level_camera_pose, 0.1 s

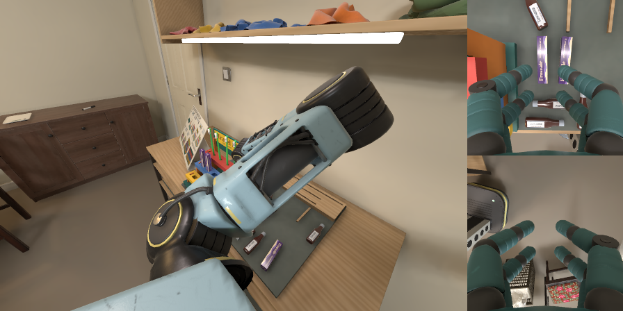R 472 332 -478, 2 100 -1, 58 -2 -81, 24, tips 19 -20 131, 19 20 131, -19 20 131, -19 -20 131. L 91 489 484, 25 94 22, 65 0 -76, 28, tips 18 22 131, 19 -23 131, -19 -22 131, -19 22 131. Base. Head 70 34. Camera 647, 0 56 83, 100 0 0
R618583131502600499558498419024t500500500i500500500m500500500r500500500 L523622371525594522565500424028t500500500i500500500m500500500r500500500 B500500500 E500500

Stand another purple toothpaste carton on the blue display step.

Rr500499500 L531632370512599510564500423028m500501500r500499500
